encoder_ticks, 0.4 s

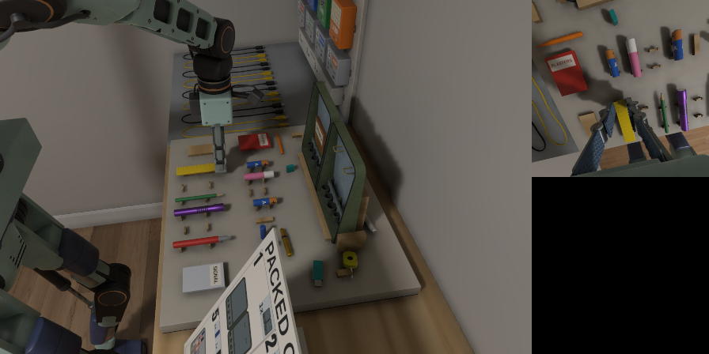R joints 30 56 60 107 123 -58 57, 478 108 60, -6 -1 -100, 0 -100 1, 25. Torso joints 408. Base. Camera 502 -567 618, 8 73 -68, 99 -15 -4
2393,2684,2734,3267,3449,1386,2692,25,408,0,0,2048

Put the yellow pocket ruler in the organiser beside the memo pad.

2396,2529,2727,3374,3283,1505,2869,20,409,0,0,2048
